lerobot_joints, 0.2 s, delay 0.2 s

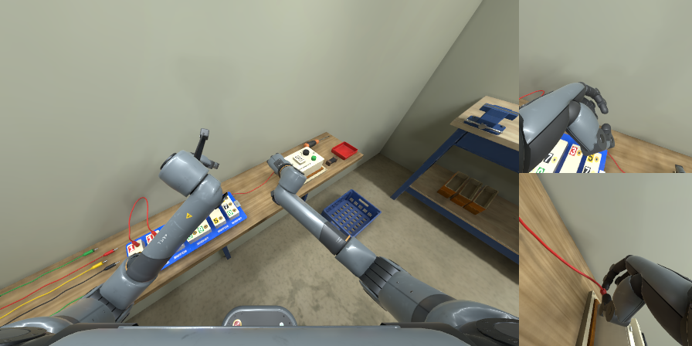R joints 21 19 -39 86 -17 -39 19, 677 -84 52, 55 -23 -81, 74 58 33, 0, tips 16 35 108, 25 55 110, 6 45 63, -14 43 56. L joints 11 26 -30 134 -11 -99 118, 533 163 228, 59 -41 -70, -43 -89 16, 9, tips 17 -29 108, 26 -64 109, 6 -44 75, -13 -40 67. Torso joints 722. Base. Head 0 48. Camera 129 0 625, 67 0 -74, 0 -100 0
{"right_j1.pos": 21.5, "right_j2.pos": 19.2, "right_j3.pos": -38.8, "right_j4.pos": 85.6, "right_j5.pos": -16.9, "right_j6.pos": -39.0, "right_j7.pos": 19.2, "right_grip.pos": 0, "right_thumb_x.pos": 15.8, "right_thumb_y.pos": 35.1, "right_thumb_z.pos": 107.9, "right_index_x.pos": 24.7, "right_index_y.pos": 55.3, "right_index_z.pos": 110.0, "right_middle_x.pos": 5.6, "right_middle_y.pos": 45.0, "right_middle_z.pos": 62.8, "right_ring_x.pos": -13.6, "right_ring_y.pos": 43.4, "right_ring_z.pos": 56.0, "left_j1.pos": 11.1, "left_j2.pos": 26.1, "left_j3.pos": -30.2, "left_j4.pos": 133.9, "left_j5.pos": -11.1, "left_j6.pos": -98.8, "left_j7.pos": 118.5, "left_grip.pos": 9, "left_thumb_x.pos": 17.1, "left_thumb_y.pos": -28.5, "left_thumb_z.pos": 107.8, "left_index_x.pos": 25.5, "left_index_y.pos": -64.1, "left_index_z.pos": 109.3, "left_middle_x.pos": 5.6, "left_middle_y.pos": -44.0, "left_middle_z.pos": 75.1, "left_ring_x.pos": -13.1, "left_ring_y.pos": -40.4, "left_ring_z.pos": 66.8, "t1.pos": 721.8, "forward.pos": 0.0, "left.pos": 0.0, "turn_left.pos": 0.0, "pan.pos": -0.1, "tilt.pos": 47.9}

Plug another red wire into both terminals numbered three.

{"right_j1.pos": 18.6, "right_j2.pos": 11.9, "right_j3.pos": -29.8, "right_j4.pos": 89.2, "right_j5.pos": -15.2, "right_j6.pos": -45.8, "right_j7.pos": 30.0, "right_grip.pos": 0, "right_thumb_x.pos": 19.8, "right_thumb_y.pos": 47.1, "right_thumb_z.pos": 101.9, "right_index_x.pos": 23.7, "right_index_y.pos": 41.3, "right_index_z.pos": 101.0, "right_middle_x.pos": 5.6, "right_middle_y.pos": 45.2, "right_middle_z.pos": 62.9, "right_ring_x.pos": -13.5, "right_ring_y.pos": 43.7, "right_ring_z.pos": 54.9, "left_j1.pos": 11.1, "left_j2.pos": 26.1, "left_j3.pos": -30.2, "left_j4.pos": 133.8, "left_j5.pos": -11.1, "left_j6.pos": -98.7, "left_j7.pos": 118.5, "left_grip.pos": 9, "left_thumb_x.pos": 17.1, "left_thumb_y.pos": -29.2, "left_thumb_z.pos": 108.0, "left_index_x.pos": 25.5, "left_index_y.pos": -63.9, "left_index_z.pos": 108.7, "left_middle_x.pos": 5.6, "left_middle_y.pos": -44.1, "left_middle_z.pos": 75.1, "left_ring_x.pos": -13.4, "left_ring_y.pos": -40.6, "left_ring_z.pos": 66.7, "t1.pos": 721.8, "forward.pos": 0.0, "left.pos": 0.0, "turn_left.pos": 0.0, "pan.pos": -0.1, "tilt.pos": 47.9}
